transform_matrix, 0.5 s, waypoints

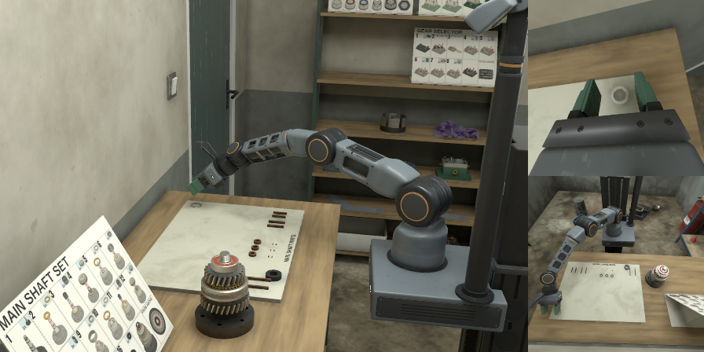R 749 -322 83, 79 -1 -62, -1 -100 0, 54. Base. Camera 269 1510 793, 13 -93 -34, -99 -15 2
matrix: 0.617 -0.006 0.787 0.749 -0.003 -1.000 -0.005 -0.322 0.787 0.001 -0.617 0.083; gripper: 0.054
base: 0.000 0.000 0.000

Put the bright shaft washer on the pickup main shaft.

matrix: 0.616 -0.006 0.788 0.751 -0.002 -1.000 -0.006 -0.319 0.788 0.002 -0.616 0.031
